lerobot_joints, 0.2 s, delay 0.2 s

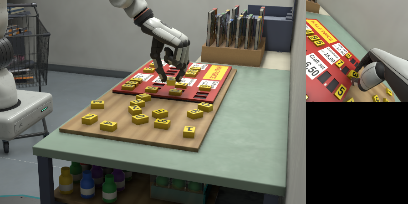R joints -3 5 110 1 30 -21, 659 72 943, 5 -1 -100, 98 18 4, 12, tips 22 43 176, 22 88 178, 9 64 92, -14 60 81, -31 58 74. Torso joints 396. Base. Camera 949 -1244 1319, -24 91 -33, 96 26 2
{"j1.pos": -3.5, "j2.pos": 5.3, "j3.pos": 109.5, "j4.pos": 0.9, "j5.pos": 30.2, "j6.pos": -21.2, "grip.pos": 9, "thumb_x.pos": 21.6, "thumb_y.pos": 42.9, "thumb_z.pos": 176.4, "index_x.pos": 22.1, "index_y.pos": 88.1, "index_z.pos": 177.8, "middle_x.pos": 9.4, "middle_y.pos": 63.7, "middle_z.pos": 91.7, "ring_x.pos": -14.0, "ring_y.pos": 60.1, "ring_z.pos": 81.4, "little_x.pos": -30.9, "little_y.pos": 58.3, "little_z.pos": 74.5, "t1.pos": 396.0, "forward.pos": 0.0, "left.pos": 0.0, "turn_left.pos": 0.0}

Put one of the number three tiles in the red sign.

{"j1.pos": -1.7, "j2.pos": 5.5, "j3.pos": 109.6, "j4.pos": 23.1, "j5.pos": 39.0, "j6.pos": -61.4, "grip.pos": 0, "thumb_x.pos": 21.5, "thumb_y.pos": 48.0, "thumb_z.pos": 175.0, "index_x.pos": 22.7, "index_y.pos": 83.5, "index_z.pos": 176.5, "middle_x.pos": 9.3, "middle_y.pos": 63.3, "middle_z.pos": 91.8, "ring_x.pos": -14.4, "ring_y.pos": 59.6, "ring_z.pos": 81.3, "little_x.pos": -30.3, "little_y.pos": 58.4, "little_z.pos": 74.9, "t1.pos": 396.0, "forward.pos": -0.1, "left.pos": 0.0, "turn_left.pos": 0.0}
